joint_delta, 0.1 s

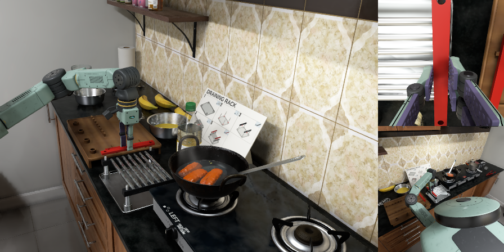R joints -23 112 80 84 69 102 113, 721 -203 121, 0 1 -100, -4 100 1, 19. Torso joints 572. Base. Camera 364 -1334 699, 43 81 -39, 89 -46 4

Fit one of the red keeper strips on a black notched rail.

R498497502509503492490491 B500500500
